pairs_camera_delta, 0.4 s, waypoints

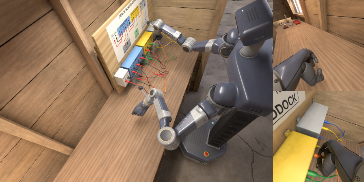R 169 -485 1375, -27 60 75, 54 -55 64, 0, tips 13 38 105, 19 58 108, 6 45 62, -11 44 55, -23 42 50. L 1 144 1055, -17 29 94, 68 -66 32, 10, tips 18 -29 106, 17 -65 108, 7 -43 74, -10 -40 66, -21 -39 59. Base. Camera 1047, -16 -57 -81

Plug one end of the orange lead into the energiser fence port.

R: position x=+1 y=+0 z=+0 rotation rx=+0.0 ry=+0.1 rz=+0.0 thumb thumb_x=+0 thumb_y=+0 thumb_z=+0 index index_x=+0 index_y=+1 index_z=+0 middle middle_x=+0 middle_y=+0 middle_z=+0 ring ring_x=+0 ring_y=+0 ring_z=+0 little little_x=+0 little_y=+0 little_z=+0 | L: position x=+0 y=+0 z=+0 grip=+1 thumb thumb_x=+0 thumb_y=+0 thumb_z=+0 index index_x=+0 index_y=+0 index_z=+0 middle middle_x=+0 middle_y=+0 middle_z=+0 ring ring_x=+0 ring_y=+0 ring_z=-1 little little_x=+0 little_y=+0 little_z=-1 | base forward=+0 left=+0 turn_left=+0.0
